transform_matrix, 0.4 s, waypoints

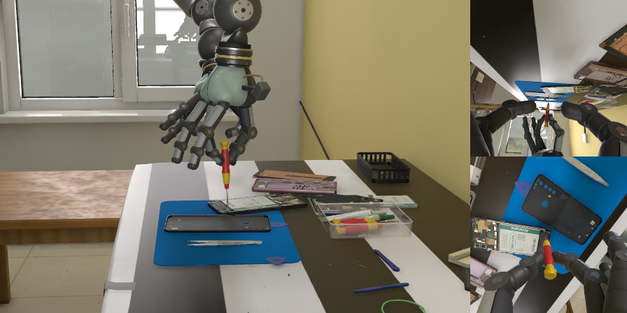R 356 46 801, -8 -4 -100, -82 -57 9, 5, tips 0 -13 144, 23 78 145, 0 10 145, -23 78 145. L 348 270 788, 0 -71 -71, 100 0 0, 29, tips 0 24 129, 23 -102 129, 0 -23 131, -23 -103 129. Base. Camera 321 -1054 1051, 4 97 -22, 100 -4 0
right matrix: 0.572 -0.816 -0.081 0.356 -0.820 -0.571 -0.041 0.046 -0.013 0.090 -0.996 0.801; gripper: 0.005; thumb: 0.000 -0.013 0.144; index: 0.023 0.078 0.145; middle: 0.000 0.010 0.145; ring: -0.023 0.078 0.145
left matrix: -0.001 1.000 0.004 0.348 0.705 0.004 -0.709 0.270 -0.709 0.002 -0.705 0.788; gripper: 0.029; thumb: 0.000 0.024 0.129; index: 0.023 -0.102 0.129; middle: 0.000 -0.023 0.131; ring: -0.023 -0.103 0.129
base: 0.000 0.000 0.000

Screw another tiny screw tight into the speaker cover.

right matrix: -0.320 -0.945 -0.067 0.359 -0.947 0.317 0.045 0.046 -0.022 0.078 -0.997 0.800; gripper: 0.000; thumb: 0.000 0.006 0.135; middle: 0.000 -0.018 0.129
left matrix: -0.001 1.000 0.004 0.348 0.706 0.003 -0.708 0.270 -0.708 0.002 -0.706 0.788; index: 0.023 -0.102 0.130
